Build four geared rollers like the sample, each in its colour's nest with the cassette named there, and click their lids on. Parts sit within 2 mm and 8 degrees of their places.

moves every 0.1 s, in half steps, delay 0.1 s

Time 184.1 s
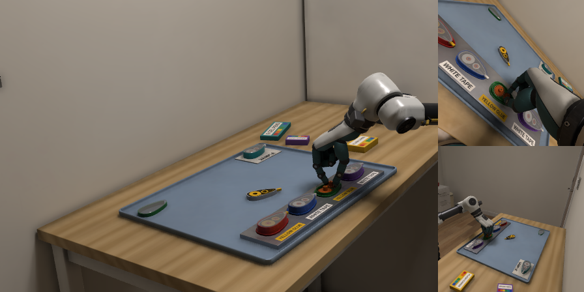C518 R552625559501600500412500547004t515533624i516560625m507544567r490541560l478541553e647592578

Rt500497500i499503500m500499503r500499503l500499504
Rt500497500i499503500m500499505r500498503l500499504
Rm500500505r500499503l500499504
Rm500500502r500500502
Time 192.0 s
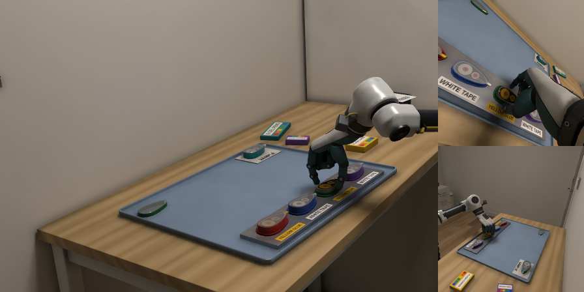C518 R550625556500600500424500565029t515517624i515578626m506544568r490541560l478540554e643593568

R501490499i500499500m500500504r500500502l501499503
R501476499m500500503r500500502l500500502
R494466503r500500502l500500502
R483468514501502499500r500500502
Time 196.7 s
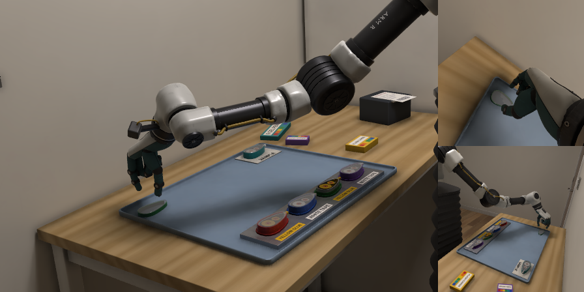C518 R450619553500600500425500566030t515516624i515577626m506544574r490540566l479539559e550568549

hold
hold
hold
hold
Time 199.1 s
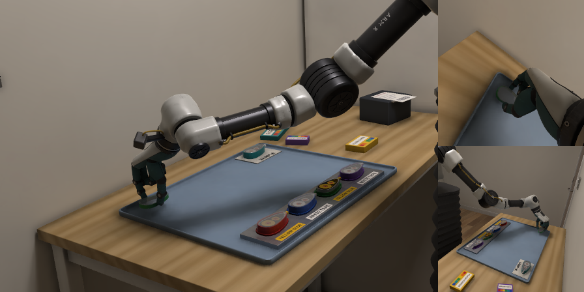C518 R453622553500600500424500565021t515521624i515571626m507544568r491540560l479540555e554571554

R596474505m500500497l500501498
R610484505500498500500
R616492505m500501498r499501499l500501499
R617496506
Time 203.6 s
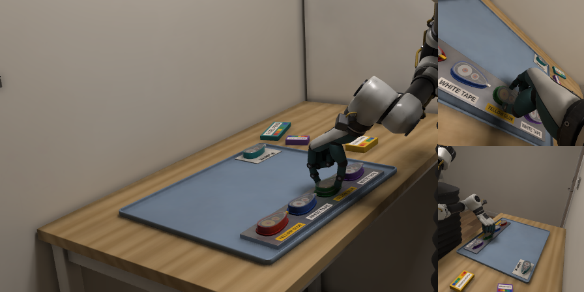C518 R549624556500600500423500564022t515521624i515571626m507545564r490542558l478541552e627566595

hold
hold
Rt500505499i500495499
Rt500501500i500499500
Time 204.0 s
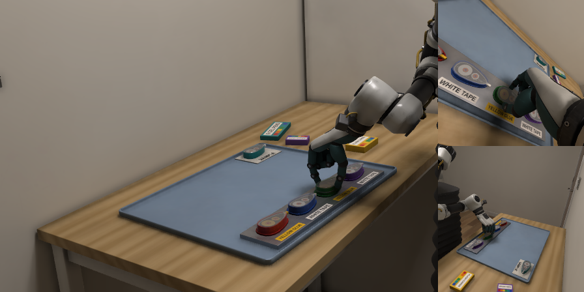C518 R549624556500600500423500564022t515521624i515571626m507545564r490542558l478541552e627566595

Rt500498500i500502500
Rt500496500i500504500
Rt500492500i500509500m500499502r500499502l500499501
Rm500499505r500500503l501498503
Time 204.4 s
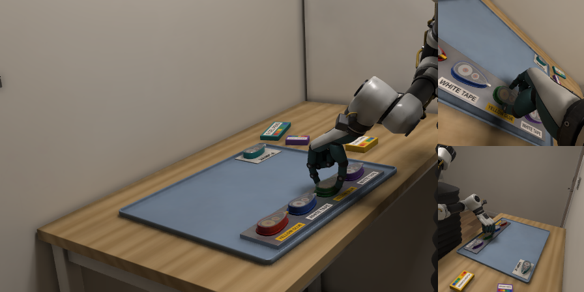C518 R549624556500600500423500564028t515517624i515575626m507545564r490541558l478541552e627566595

Rt500497500i500505500m500499507r500499503l501497503
Rm500500506r500500502l500499505
R500492497m500500505r500500502l500500504
R500478497i500499500r500500502
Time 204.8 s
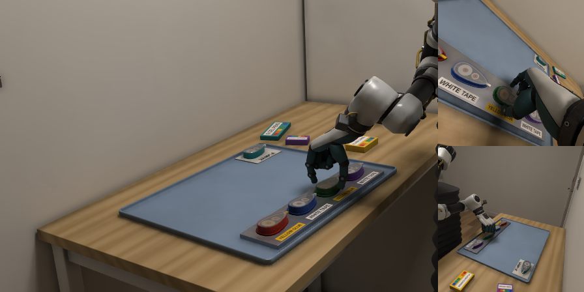C518 R549624556500600500423500564033t515514624i515580626m507544572r490541561l478539558e627566595

R506474491r500500502
R521480481r500500502l501500501
R532490473r500500502
R534498471m500500501r500500502
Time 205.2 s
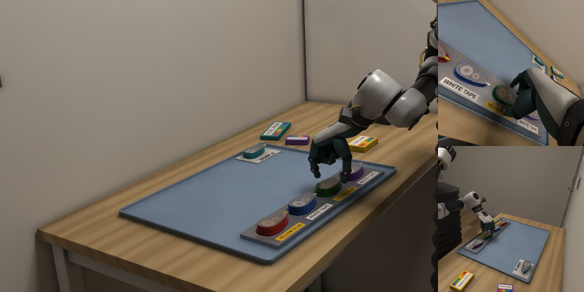C518 R553620554500600500423500564033t515514624i515580626m507544574r490541564l479539559e634569590

R524502479
R510506490r500500501
R501508496
R499510499
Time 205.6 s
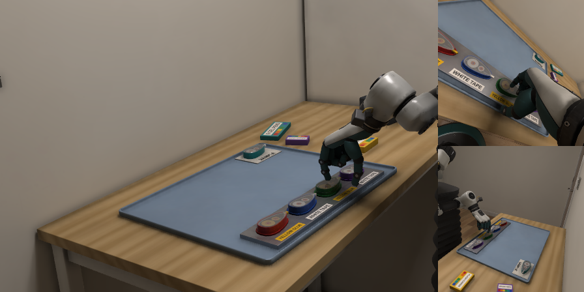C518 R556622551500600500423500564033t515514624i515580626m507544574r490541565l479539559e640571583

R500510497
R500512497i500501500
R503516497
R501520499
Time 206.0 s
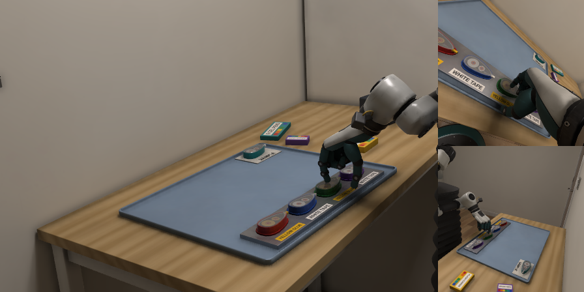C518 R556623551498600501423498564033t515514624i514579625m507544574r490541565l479539559e641571582

R501522499i501501500
hold
hold
hold
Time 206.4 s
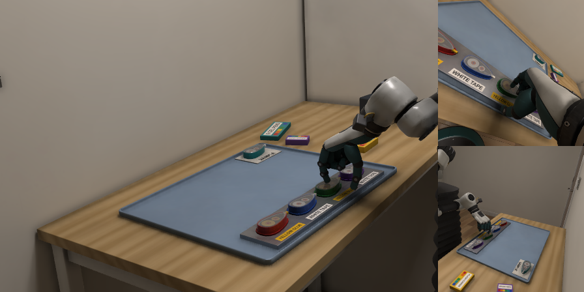C518 R555623551497600502423497564032t515514624i514579624m507544574r490541565l479539559e641572581

R503502497i501502501
R500486497t500494500i502509501
R487472496t500489500i502515501
R469462492i501513500
R445454488i499504500
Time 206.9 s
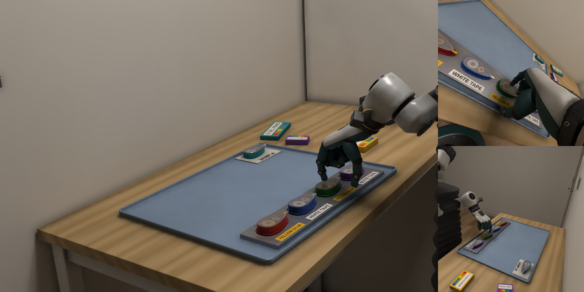C518 R554620551499600500423499564045t515507624i516590626m507544574r490541565l479539559e635572585

R423446484
R409446481
R405450482
R402452482i500499500
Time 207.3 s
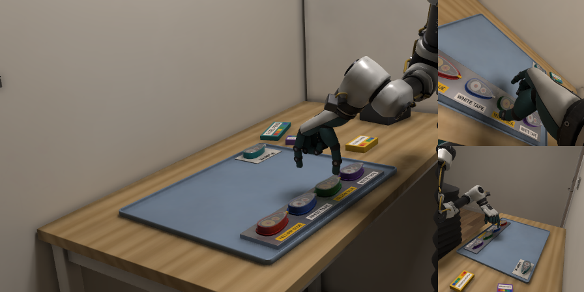C518 R538610549500600500423500564050t515503624i515591626m507544574r490541565l479539559e606570594

R404454481
R408458480
R415464481
R433474485
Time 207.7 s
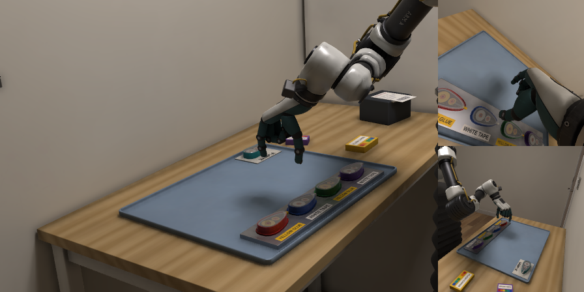C518 R518602546500600500424500564050t515503624i515591626m507544574r490541565l479539559e581561596

R455484489
R477494492
hold
hold
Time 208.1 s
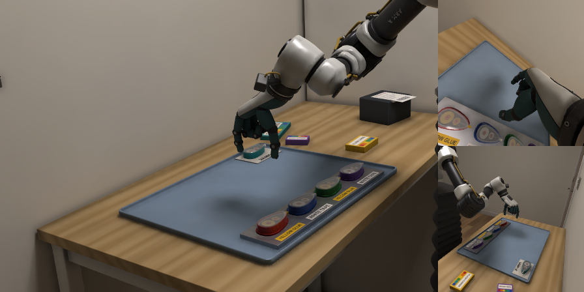C518 R510599545500600500424500564050t515503624i515591626m507544574r490541565l479539559e577563593

hold
R501498496
hold
hold
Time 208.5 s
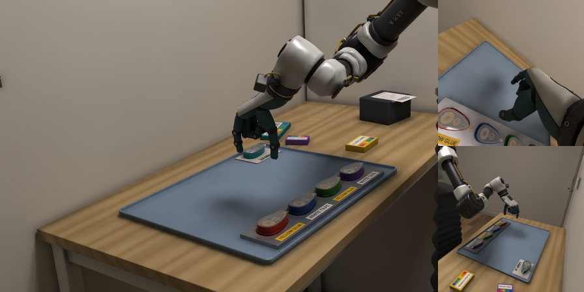C518 R510599545500600500423500564050t515503624i515591626m507544574r490541565l479539559e577563593

hold
hold
hold
hold
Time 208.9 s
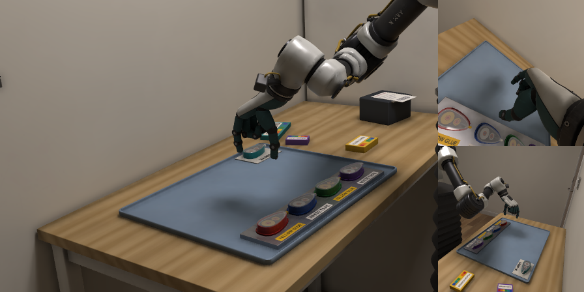C518 R510599545500600500423500564050t515503624i515591626m507544574r490541565l479539559e577563593

hold
hold
hold
hold
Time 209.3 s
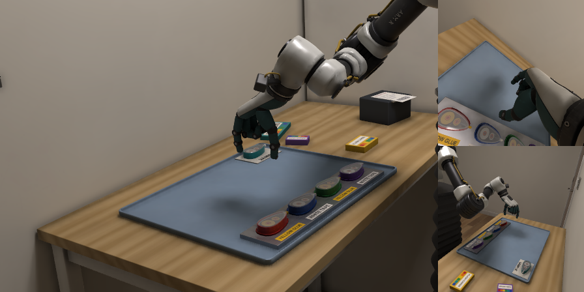C518 R510599545500600500423500564050t515503624i515591626m507544574r490541565l479539559e577563593

done
